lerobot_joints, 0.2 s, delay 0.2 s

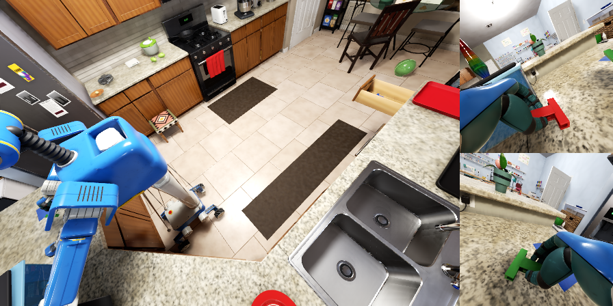R joints 20 67 -45 131 8 -78 113, 512 -257 312, 36 20 -91, 76 -63 16, 19, tips 15 30 123, 21 64 125, 4 63 124. L joints 55 54 -87 133 -3 -74 112, 471 46 313, 29 -28 -91, -95 1 -31, 17, tips 16 -31 124, 21 -63 125, 4 -62 124. Torso joints 766. Base. Camera -312 733 1155, -25 -49 -84, -75 64 -15
{"right_j1.pos": 20.0, "right_j2.pos": 67.1, "right_j3.pos": -45.0, "right_j4.pos": 131.3, "right_j5.pos": 7.5, "right_j6.pos": -77.7, "right_j7.pos": 113.5, "right_grip.pos": 19, "right_thumb_x.pos": 15.1, "right_thumb_y.pos": 30.2, "right_thumb_z.pos": 123.5, "right_index_x.pos": 20.7, "right_index_y.pos": 64.4, "right_index_z.pos": 125.0, "right_middle_x.pos": 4.0, "right_middle_y.pos": 63.2, "right_middle_z.pos": 124.0, "left_j1.pos": 55.4, "left_j2.pos": 53.9, "left_j3.pos": -87.2, "left_j4.pos": 133.5, "left_j5.pos": -2.6, "left_j6.pos": -74.4, "left_j7.pos": 112.1, "left_grip.pos": 18, "left_thumb_x.pos": 15.6, "left_thumb_y.pos": -30.8, "left_thumb_z.pos": 123.9, "left_index_x.pos": 21.4, "left_index_y.pos": -63.0, "left_index_z.pos": 125.1, "left_middle_x.pos": 4.4, "left_middle_y.pos": -62.2, "left_middle_z.pos": 124.2, "t1.pos": 765.7, "forward.pos": 0.0, "left.pos": 0.0, "turn_left.pos": 0.0}

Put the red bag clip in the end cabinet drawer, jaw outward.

{"right_j1.pos": 19.7, "right_j2.pos": 68.1, "right_j3.pos": -44.7, "right_j4.pos": 131.9, "right_j5.pos": 7.8, "right_j6.pos": -76.4, "right_j7.pos": 112.8, "right_grip.pos": 4, "right_thumb_x.pos": 16.2, "right_thumb_y.pos": 37.5, "right_thumb_z.pos": 121.6, "right_index_x.pos": 20.4, "right_index_y.pos": 57.5, "right_index_z.pos": 123.0, "right_middle_x.pos": 4.1, "right_middle_y.pos": 62.8, "right_middle_z.pos": 124.1, "left_j1.pos": 55.4, "left_j2.pos": 53.9, "left_j3.pos": -87.2, "left_j4.pos": 133.5, "left_j5.pos": -2.6, "left_j6.pos": -74.5, "left_j7.pos": 112.1, "left_grip.pos": 2, "left_thumb_x.pos": 16.5, "left_thumb_y.pos": -36.0, "left_thumb_z.pos": 122.8, "left_index_x.pos": 21.1, "left_index_y.pos": -58.2, "left_index_z.pos": 123.9, "left_middle_x.pos": 4.4, "left_middle_y.pos": -61.7, "left_middle_z.pos": 124.4, "t1.pos": 765.7, "forward.pos": 0.0, "left.pos": 0.0, "turn_left.pos": 0.0}
